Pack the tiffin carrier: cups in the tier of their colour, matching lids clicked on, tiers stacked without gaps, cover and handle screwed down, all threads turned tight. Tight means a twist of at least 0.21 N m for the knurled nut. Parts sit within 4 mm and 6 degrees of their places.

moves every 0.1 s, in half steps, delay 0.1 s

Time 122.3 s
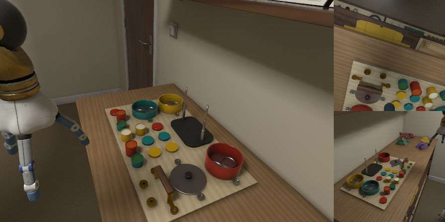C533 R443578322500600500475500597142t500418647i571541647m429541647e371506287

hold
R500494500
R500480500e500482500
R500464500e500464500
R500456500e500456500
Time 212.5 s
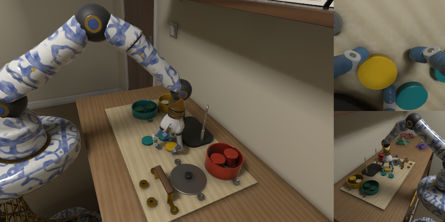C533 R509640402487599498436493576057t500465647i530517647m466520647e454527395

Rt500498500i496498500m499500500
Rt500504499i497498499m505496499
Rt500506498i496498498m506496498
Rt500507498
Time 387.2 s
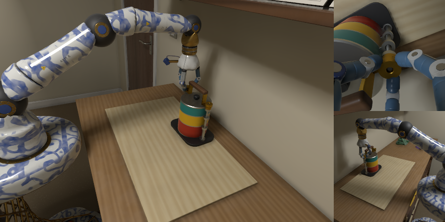C533 R527596450504600503550495587021t500482645i518506645m488513645e451536414

R498498501502538499500m517476484
R496496501500536500500i470495483m515474484
R497496503500522500500
Ri469496483m514473484
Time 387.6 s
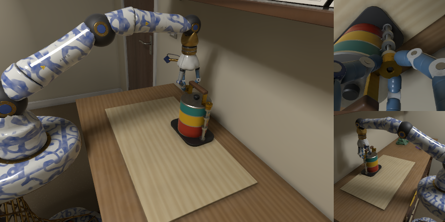C533 R527596450505600502571495570021t500482645i519505645m490514645e450536415

hold
Ri469497483m514471483
R498496501
hold
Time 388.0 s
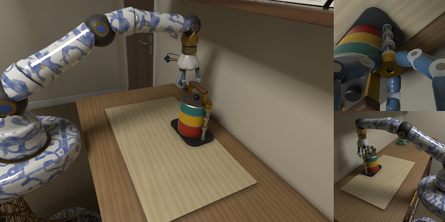C533 R527596450505600502573495568021t500482645i518505645m489514645e450536415

Rt501519490i470496483m514470483
hold
hold
Rt501510495i486495493m511487492
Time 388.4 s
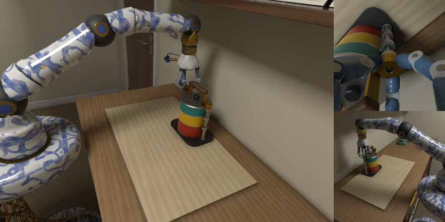C533 R527596450505600502573495568020t500481645i516508645m488512645e450536415

Rt500501500i501498500m501501500
Rt500499500i502499500m500501500
Rt500499500i501500500m499500500
Rt500498499i501500499m498500499
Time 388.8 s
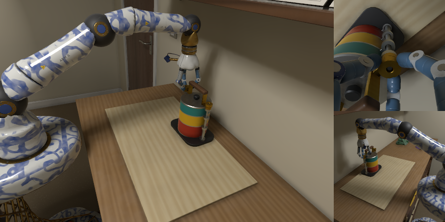C533 R527596450505600502573495568024t500480646i518509646m487515646e450536415

Rt500498499i502501499m498500499
Rt500490501i508505501m489502500
Rt500488501i510507501m484504500
R500500500i508507501m486502501
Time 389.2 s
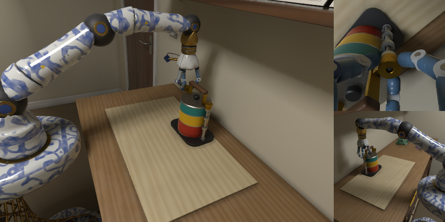C533 R527596450505600502574495567030t500476645i521510645m484516645e450535415

Ri505504501m492501501
Rm498499501
Ri501501500
Rt500500501
hold
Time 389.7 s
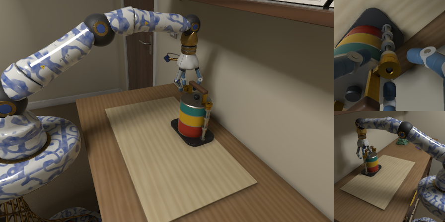C533 R527596450505600502574495567051t500466646i529516647m471517647e450535415

R500490500
R499472502
R486470518
R467482546
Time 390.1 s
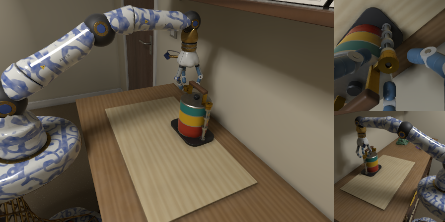C533 R527592451505600502574495567051t500466647i529517646m471517647e450536415

R443488549
R420482524e422426517
R401474496e404406499
R398472482
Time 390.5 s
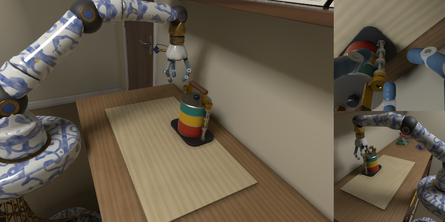C533 R513589458505600502574494567051t500466647i529517646m471517647e440527419

R412476481498500501500
R432482486
R458488491
R482494497
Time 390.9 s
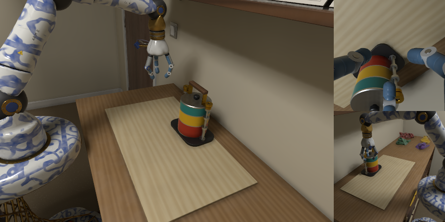C533 R495585454506600502574494567051t500466647i529517646m471517647e423511413

hold
hold
hold
hold
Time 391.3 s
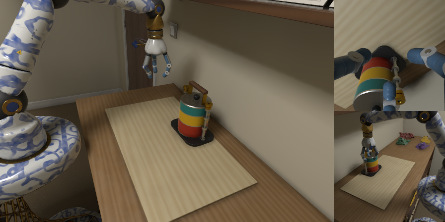C533 R494584454505600502574495567051t500466647i529517646m471517647e421509413

hold
hold
hold
hold
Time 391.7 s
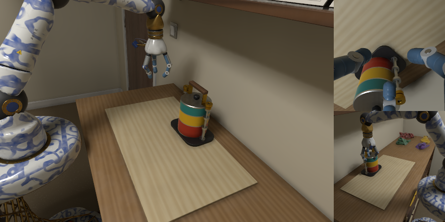C533 R494584454505600502574495567051t500466647i529517646m471517647e421510413

hold
hold
hold
hold
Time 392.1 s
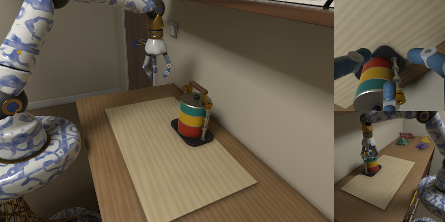C533 R494584454505600502574495567051t500466647i529517646m471517647e421510413

done
